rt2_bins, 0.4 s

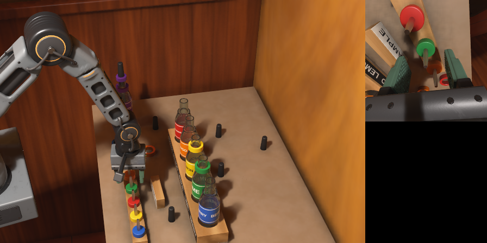R 452 -17 84, 0 0 -100, -94 35 0, 56. Base. Camera 185 -1098 1178, 29 72 -63, 93 -37 0

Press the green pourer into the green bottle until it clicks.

0 128 128 98 128 128 128 142 128 128 128
